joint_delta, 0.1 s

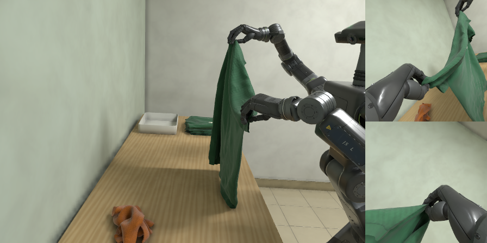R joints 149 71 -103 116 75 -49 45, 451 -256 668, 72 20 -67, 64 18 75, 0, tips 9 53 119, 20 53 125, 2 60 127, -12 51 122, -28 52 109. L joints 35 68 -8 120 100 -51 3, 428 219 443, 29 -55 -78, -68 46 -58, 0, tips 15 -50 120, 21 -60 126, 4 -57 124, -12 -52 122, -27 -54 109. Torso joints 379. Base. Camera 610 1054 678, 4 -96 -29, -100 -6 5

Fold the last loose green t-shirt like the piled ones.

R499508501499505500490500t510522487i500482491m503485493r500500500l500500500 L567529473528419486599500t504476485i499524489m501508497r500500500l500500500 B500500500
